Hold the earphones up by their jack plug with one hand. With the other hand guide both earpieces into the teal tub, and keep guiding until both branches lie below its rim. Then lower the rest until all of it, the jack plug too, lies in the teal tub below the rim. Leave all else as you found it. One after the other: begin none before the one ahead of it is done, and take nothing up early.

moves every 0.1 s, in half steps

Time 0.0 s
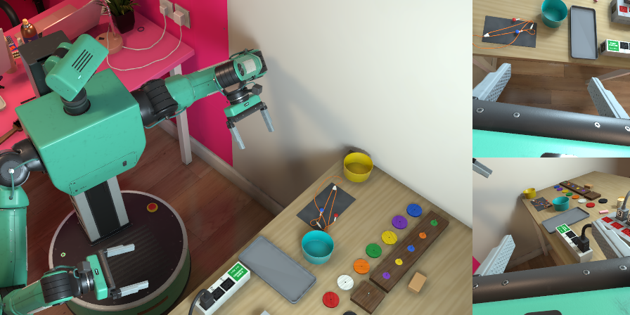C551 R436851442589519541541502409110e330909443 L515846548538575446423493436110e511859650

R498498501 L498498501500500500494
L505504496
L515516488503502501483
L532532478507506502500
L550546467510508503484
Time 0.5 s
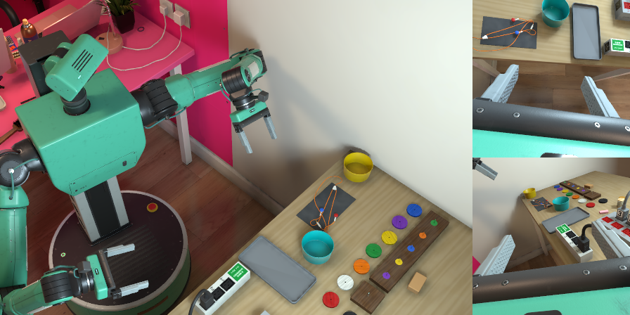C551 R436850442589519541541502409110e330909443 L519850545536577447422494437089e511859650

L560556461511508502500
L565562457513508502485
L568564454513510502500
L570564453511510502488
L570564453511510502500
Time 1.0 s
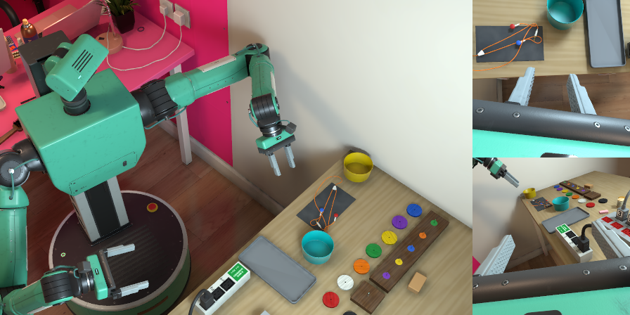C551 R437851442589519541541502409110e330909443 L539868532529584455417498444046e515850646

L568564454512510504488
L568564454512510504500
L568564454510510505490
L566564455510510503500e533440433
L562566454510510503500e533438420
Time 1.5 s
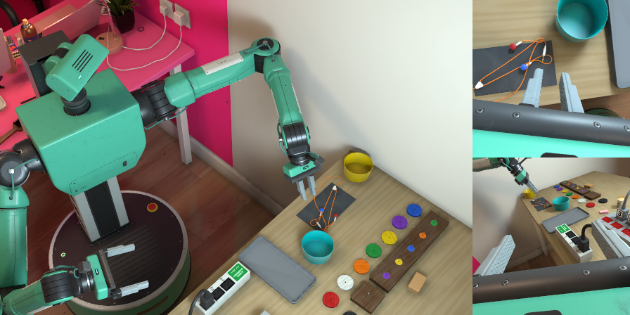C551 R436851442589519541541502409110e330909443 L555884521522589461413500451024e523834633

L548568457510508503500e528444424
L532566465505504502500e521450429
L517556477503502501500e515464441
L509536484e508472459
L501520491500500500500
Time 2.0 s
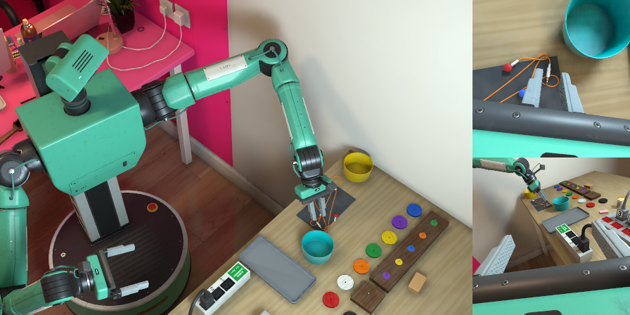C551 R436851442589519541541502409110e330909443 L564901513518592465411500454024e528823618

hold
hold
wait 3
L496496501
L496494501
hold
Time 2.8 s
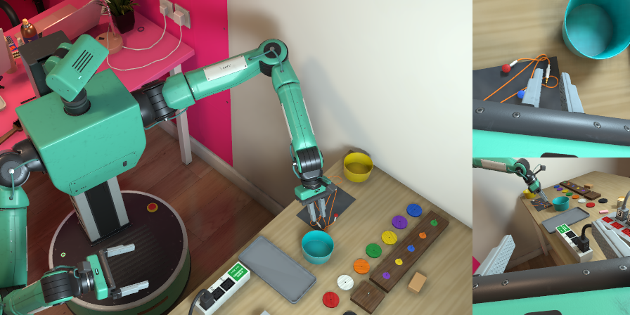C551 R436850442589519541541502409110e330909443 L564901513518592465411500454024e528822617

hold
hold
L501510496500500500492
L503522490e507486466
L505528490e505478462
L505524492
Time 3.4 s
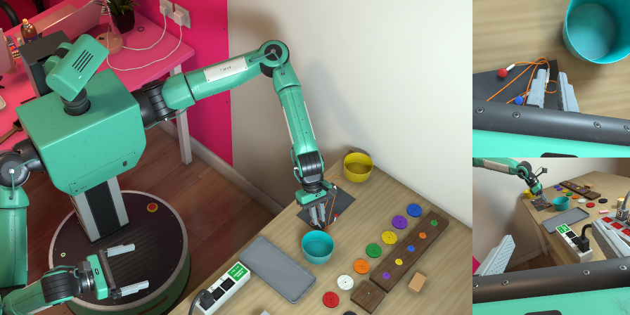C551 R437851442589519541541502409110e330909443 L565905511518592465411500454016e529820612

L503520497
L500516500
L498514501
L497512499
L497506499
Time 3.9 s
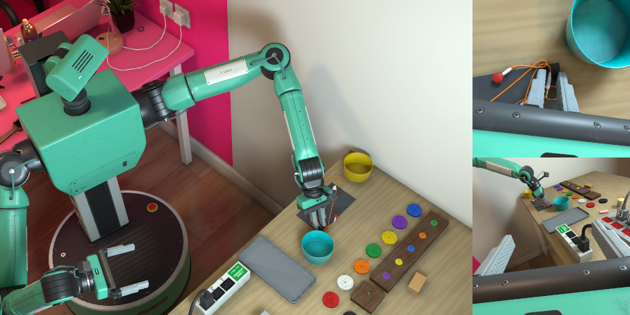C551 R436850442589519541541502409110e330909443 L566910510518592465411500454016e530820609

hold
hold
hold
L499502503e500492489
L498506501e500486483
L498498501e501504497
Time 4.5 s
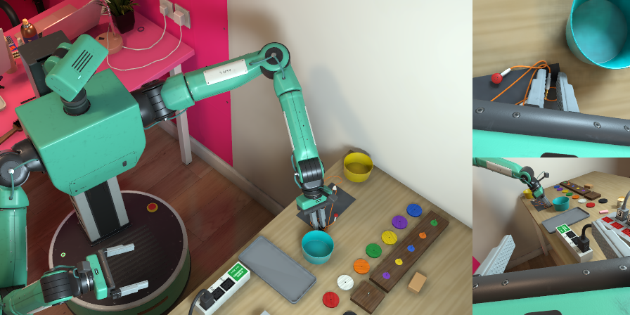C551 R436850442589519541541502409110e330909443 L566911510518592465411500454016e530818608

hold
hold
hold
hold
hold
R512502510500500500495 L499496503500500500484
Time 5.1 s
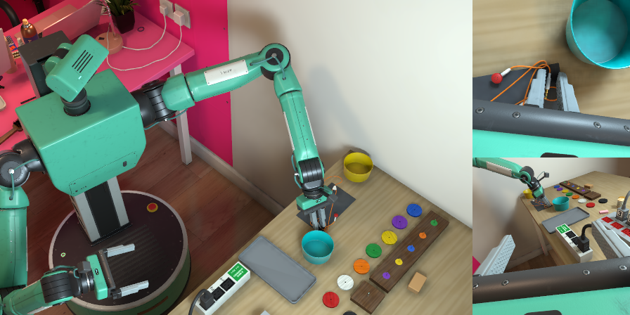C551 R437851442589519541541502409109e330909443 L566911510518592465411500454016e530820609

R530504523500500500486
R551508541 L498486501500494500500
R566512553500498500489 L497474499499488503500
R578514561 L496460499496480506500
R583514564498498501489e571510521 L496454501493472511500
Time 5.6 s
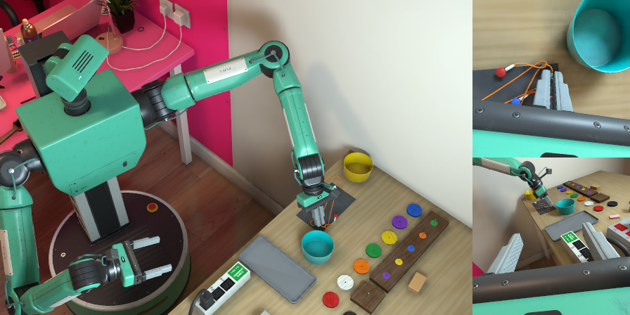C551 R454854454589520542542502409076e341910445 L566905510518592465417496445005e529819611

R585514565 L492454501492464513500
R585516565499500498488 L485460499490458514500
R585518563499500498500 L478470497491452516500
R586518562500500500489 L476474498490450519500
R588518560498498501500 L476476498490450519500
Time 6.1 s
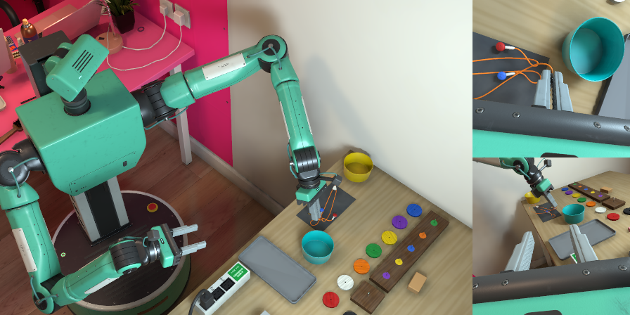C551 R477859471588520543543501410051e359911452 L561897510519592465448479417005e527815613

R588522560498498501495e571500536 L477478500490448519500e497496503
R588526555e568502541 L476476498490448519500
R589530553500500500496e566498542 L476478498490448519500
R588530549e563494539 L475476496488448519500
R590532548500500500496e562492541 L474478499488448519500
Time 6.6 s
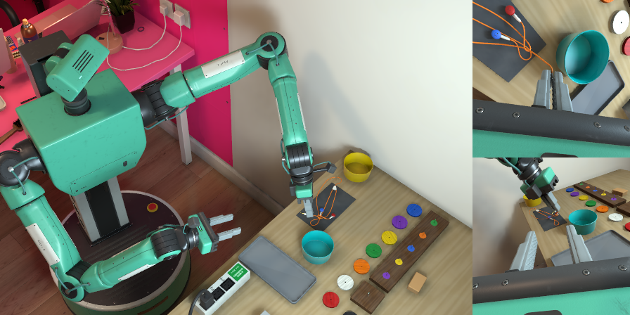C551 R502867486587521544545501411038e377910462 L556891509519592465497465406005e527814615

R591534546 L474478499490448519500
R590536544498500501496 L476476498490448519500
R590538542 L478478497492452518500
R589536544499500498497e557472533 L478480499491458516500
R583532540e550458509 L483484500492466513500
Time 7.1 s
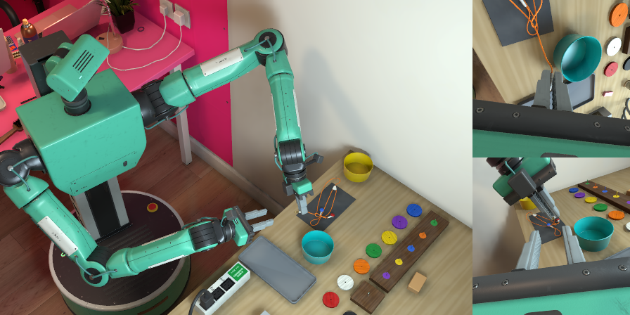C551 R526876498587521545546500411031e393905471 L550887509520592466541461418005e525811616

R571528532500500500500e543452495 L485488501493472511500
R550522520e533462498 L489490500496482506500
R530512512e521472499 L491492499499488503500
R510504505e509484497
R500500500
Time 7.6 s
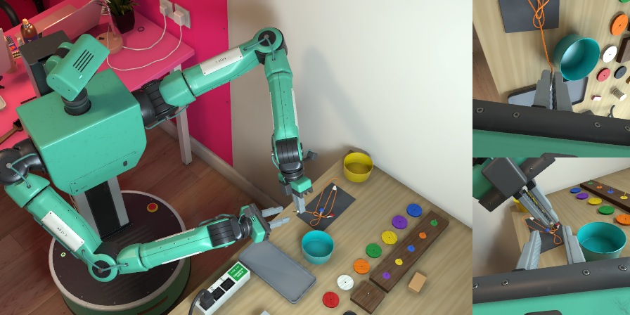C551 R536880503587521545546500411031e400897471 L549885509520592466553461425005e525810616

R497500499
L499498503498500501500
hold
hold
hold
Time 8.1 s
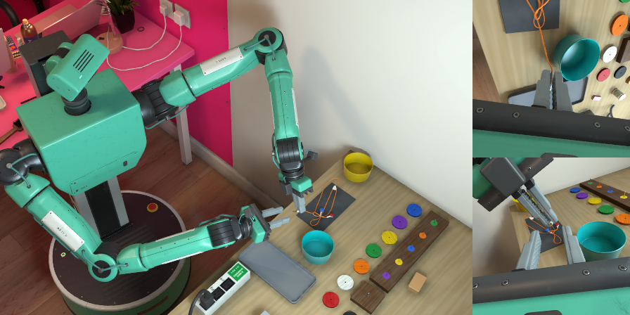C551 R537881503587521545546500411031e400897471 L549885509520592466554461425005e525810617

hold
R496496499
R494494500
hold
hold
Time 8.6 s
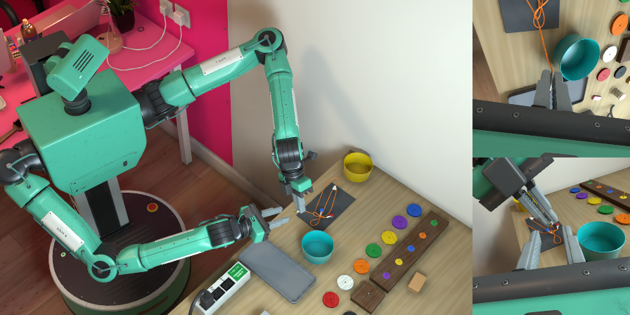C551 R536880502587521545545500411031e400897470 L549885509520592466553461425005e525810616

hold
R509502507500500500494
R520506514500502500489e517484505
R526506518500504500500e521472499
R527506516499504498496e521470499
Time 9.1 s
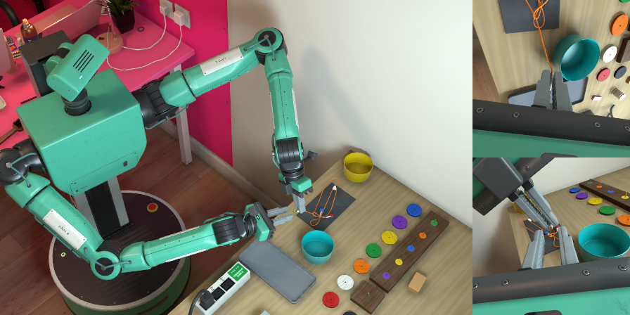C551 R541882505588521543544500410016e402894471 L549885509520592466553461425005e525810617

R524506515e520476508
R519506510500502500500e517486513
R509502507e510494511
R501498504500502500500e505498507
Re503498503
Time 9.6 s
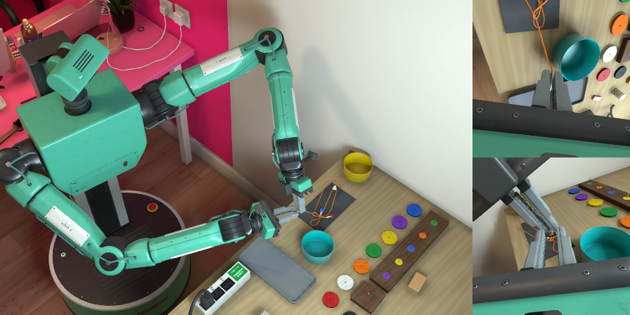C551 R545883507589521542542500409016e405891472 L549885509520592466553461425005e525810616

R496496499
hold
R499498503
R504498505500500500484
hold
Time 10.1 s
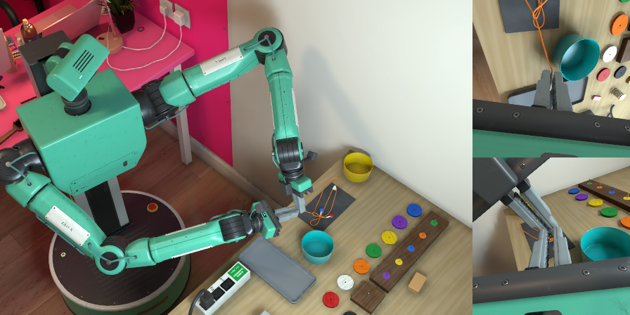C551 R545884507588521542543500410003e406890473 L549885509520592466554461425005e525810616

hold
hold
hold
hold
L496498501500500500511
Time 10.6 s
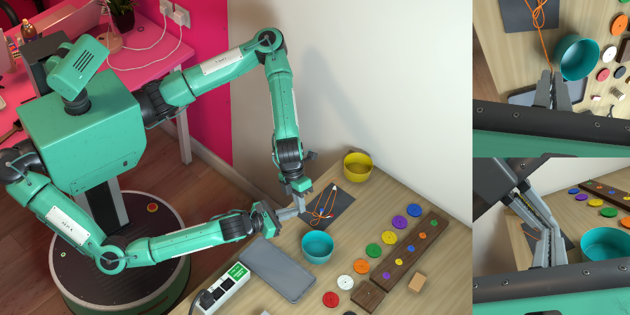C551 R545883507589521542542500409002e406890473 L549885509520592466554461425005e525810616

hold
hold
hold
L497488503
L496472512
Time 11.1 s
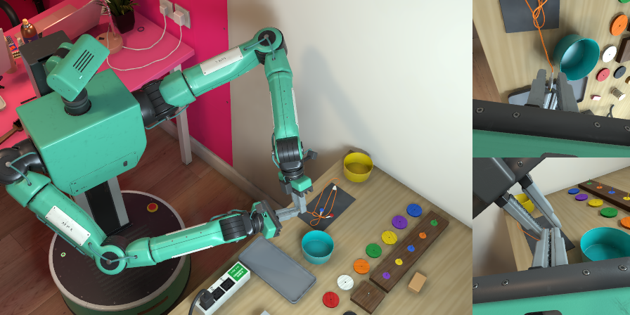C551 R546883507588521542542500409002e406890473 L549884509520592466554461425016e525810617

L494458524501504497504
L490450538501512496500
R496488501 L486452550499520492504
R496470501499500498500e505476483 L484460557498528490500
R496446501501502497500e508462474 L481468560498534488504
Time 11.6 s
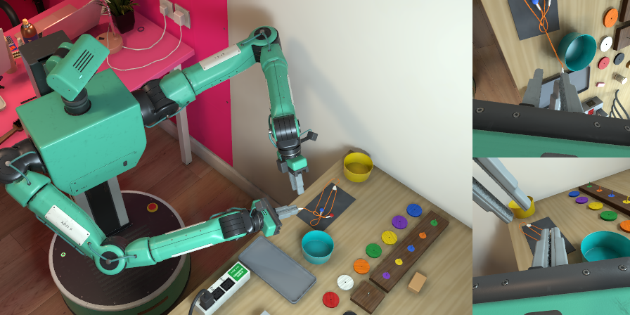C551 R545881507589521542542500409002e406888471 L546874519519591462541458419024e522821632

R496424499501502497500 L481472558497536486500
R497408503502502495500 L481476554497534486503
R497398503 L484480544496532484500
R497394503502502495500e517442483 L489488529496532482500e482594515
R498390505502502493500e516432479 L493494515494530479500
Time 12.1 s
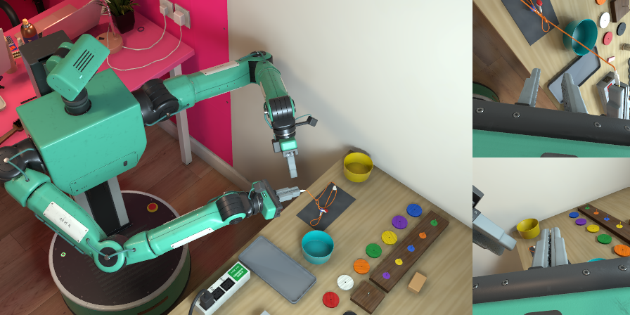C551 R545855508590516540540500409002e409876466 L543868532519586452504450413031e517855642

R498388507502502493500e518428485 L496498506494530477500
R501388508504502492500e515418484 L496498501492530477500
R501386508504502492500e516418490 L496500501492528477504
R498388507502502493500e512418493 L496500499492528477500
R499386509502502493500e509414497 L496500499491528476505
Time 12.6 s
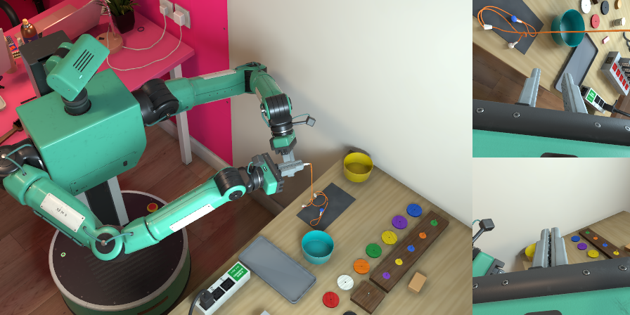C551 R546829509591511539539500408002e413855461 L542869532521578441474447420031e512869644

R498386507502502493500 L496498501489528476500
R498388507504502492500 L494500502490530478507
R497388503504502492500e505418509 L496500499492530477500
R498386501503502490500 L494500500492528477500
R495384498505500490500e504424518 L494498500490528478500
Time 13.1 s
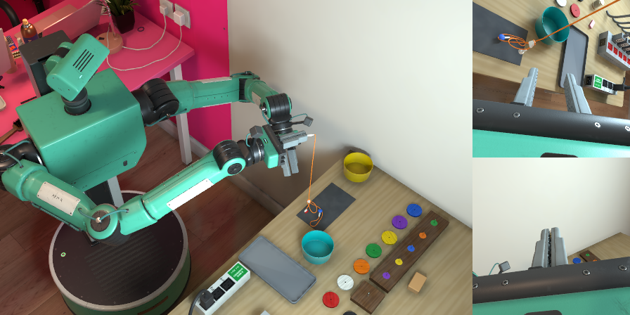C551 R547796510593503538538500407002e414834463 L541869532519567428440450437038e506882645

R495388498505500490500e504432522 L494500500490528478503
R494386496505500490500 L494500500492528477500
R490390495505500490500e504442528 L492498501492530477500
R487398492503500490500e498442524 L494500500492530477500
R481402490503502490500 L494500500490528478503
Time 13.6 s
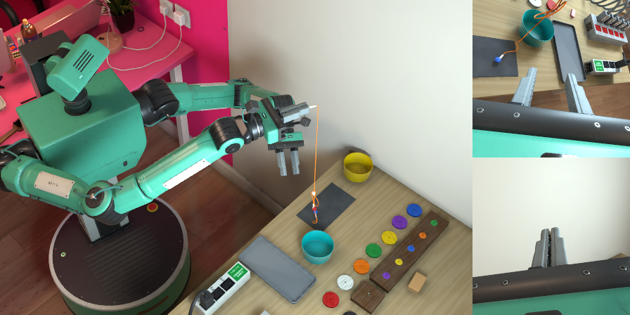C551 R546768508592494538538500407002e414816468 L540869532511557419417460461044e501890645

R478406487505500490500 L492500501489528476500
R474410482505500490500 L492502501491530476500
R472416476503500490500 L494504496492530477500
R468422469503500490500 L494508483488526479503
R467430463504500492500 L494514466483522476500
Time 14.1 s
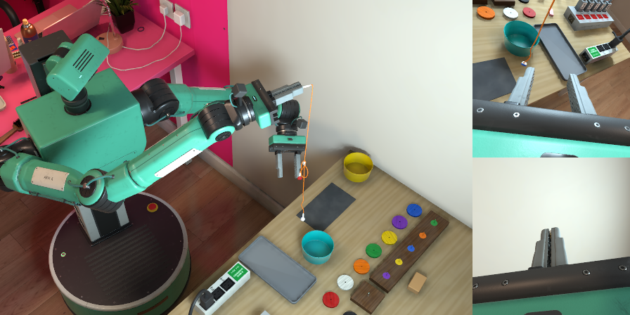C551 R540746502591485538538500408002e413807471 L539871529501547412404477487047e497897642

R465438457502502495500 L494520453480518475500
R465442455501500496500 L496522448480516475500
R464446454502500495500 L496524448479516478503
R465450455502500495500 L495522451481514482500
R469456460502500495500 L496518459486512484500
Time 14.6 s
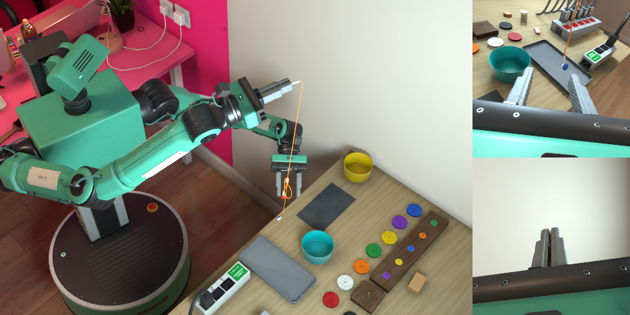C551 R532732490591481537538500407002e409801469 L539878516495531405400496504050e494907634

R475466473501500496500 L496510472490508489500
R484480485 L496506484494504494500
hold
hold
hold
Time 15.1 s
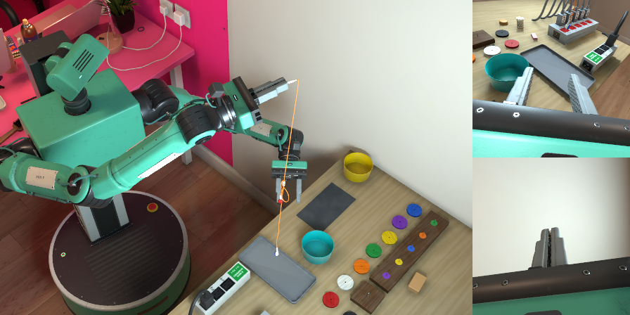C551 R530729487591479537538500407002e408799469 L538879513494527404400500506050e494909631

hold
hold
R494498502
hold
hold
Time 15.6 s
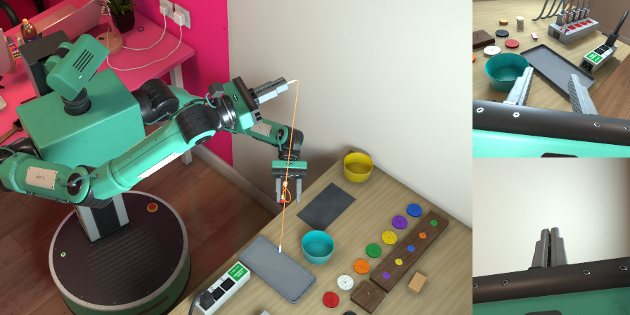C551 R530729487591479537538500407002e408799469 L538879513494527404400500506050e494909631

hold
hold
hold
hold
hold
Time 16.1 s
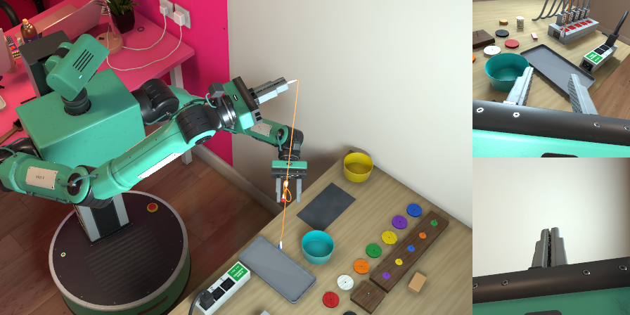C551 R530729487591479537538500407002e408799469 L538879513494527404400500506050e494909631

hold
hold
hold
hold
hold
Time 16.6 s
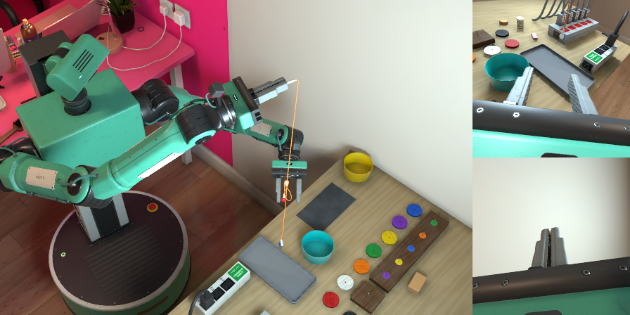C551 R530729487591479537538500407002e408799469 L538879513494527404400500506050e494909631

hold
hold
hold
hold
hold
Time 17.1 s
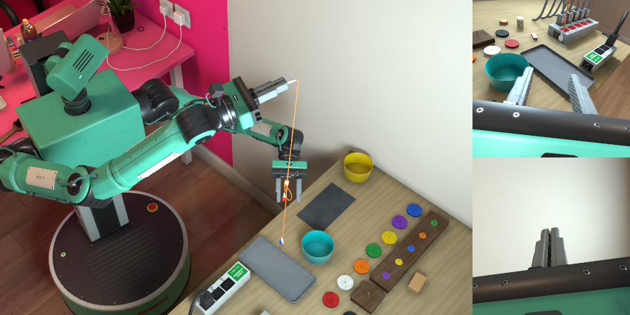C551 R530729487591479537538500407002e408799469 L538879513494527404400500506050e494909631

hold
hold
hold
hold
hold
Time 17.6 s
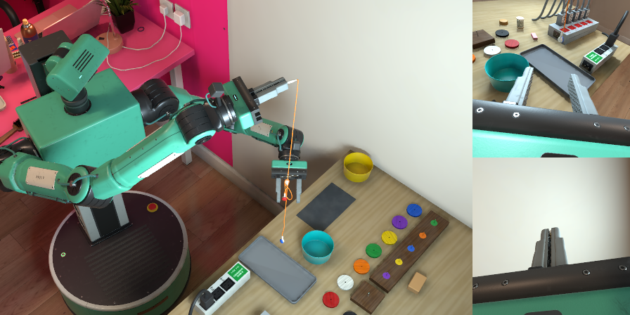C551 R530729487591479537538500407002e408799469 L538879513494527404400500506050e494909631

hold
hold
hold
hold
hold
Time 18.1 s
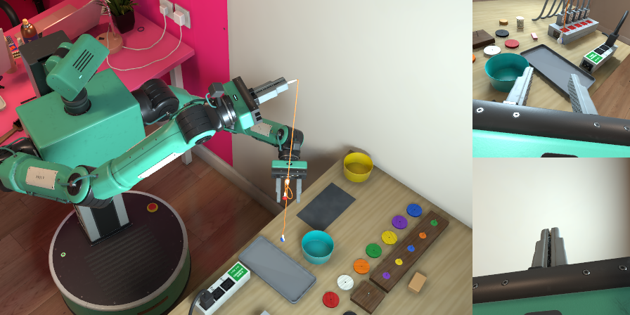C551 R530729487591479537538500407002e408799469 L538879513494527404400500506050e494909631

hold
hold
hold
hold
hold
